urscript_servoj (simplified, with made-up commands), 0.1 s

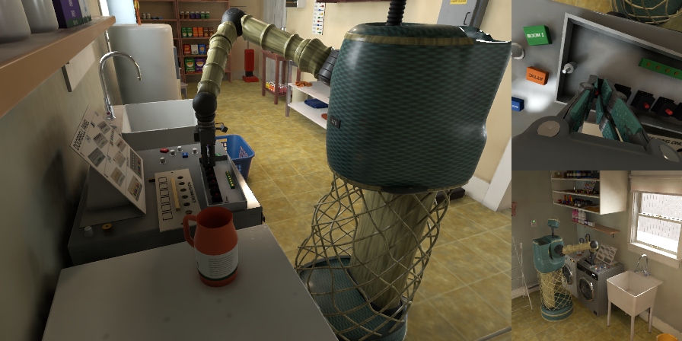R joints 121 51 39 126 91 59 68, 580 -258 40, 1 -1 -100, 4 100 -1, 10. Torso joints 671. Base. Camera 717 813 573, -26 -84 -47, -96 29 1
servoj([2.1081, 0.8988, 0.6843, 2.1962, 1.5795, 1.0309, 1.1925])
rq_move(232)
set_torso([0.671])
set_base([0.000, 0.000, 0.0000])

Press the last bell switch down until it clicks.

servoj([2.0838, 0.8913, 0.6770, 2.1863, 1.5658, 1.0116, 1.1963])
set_torso([0.669])
set_base([0.000, 0.000, 0.0004])
